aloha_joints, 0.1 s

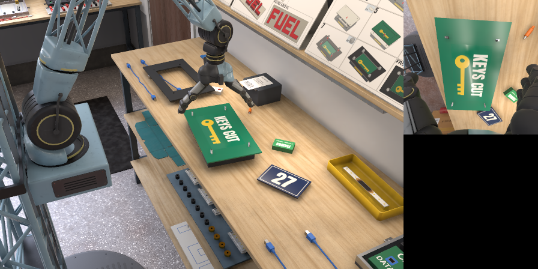R joints -4 21 10 121 -6 38 24, 585 123 114, 0 0 -100, 100 -10 0, 152, tips 0 -119 156, 30 119 160, 0 118 160, -30 119 160. Torso joints 488. Camera 99 -1019 869, 29 77 -57, 93 -37 -2
[-0.075, 0.374, 0.180, 2.108, -0.101, 0.664, 0.418, 1.00, 0.000, -0.119, 0.156, 0.030, 0.119, 0.160, 0.000, 0.118, 0.160, -0.030, 0.119, 0.160, 0.488]

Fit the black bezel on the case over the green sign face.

[-0.121, 0.385, 0.183, 2.091, -0.104, 0.670, 0.469, 1.00, 0.000, -0.119, 0.156, 0.030, 0.118, 0.160, 0.000, 0.118, 0.160, -0.030, 0.118, 0.160, 0.488]
